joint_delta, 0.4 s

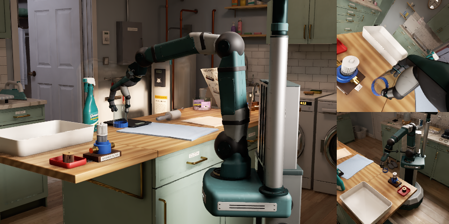R joints 30 -4 107 40 0, 485 -225 174, 0 0 -100, 87 -49 0, 49, tips 15 12 124, 21 77 125, 3 76 125. Torso joints 479. Base. Camera 187 1521 425, 6 -99 -15, -100 -6 0

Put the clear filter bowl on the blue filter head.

R405502403596500485t502535491i499476494m501486496 B500500500
